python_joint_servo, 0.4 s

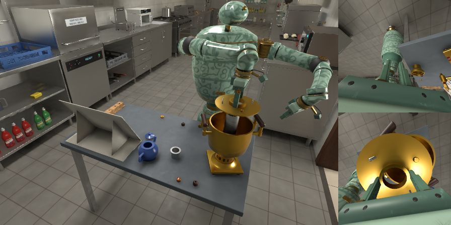R joints 113 2 -100 58 143 -110 27, 562 -6 356, 0 0 -100, 90 -44 0, 76. L joints 87 55 -92 87 149 -114 101, 433 299 206, -43 -27 -86, 54 -84 -1, 21. Torso joints 318. Base. Camera 1390 -265 788, -85 -6 -52, -7 100 0
right.servo_j([1.969, 0.039, -1.741, 1.018, 2.492, -1.916, 0.463])
right.gripper.move(0.076)
left.servo_j([1.527, 0.964, -1.598, 1.519, 2.609, -1.997, 1.768])
left.gripper.move(0.021)
torso.move(0.318)
base.move(0.000, 0.000, 0.000)

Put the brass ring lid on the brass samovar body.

right.servo_j([1.907, -0.039, -1.714, 0.702, 2.454, -1.983, 0.266])
right.gripper.move(0.065)
left.servo_j([1.526, 0.965, -1.598, 1.520, 2.609, -1.997, 1.768])
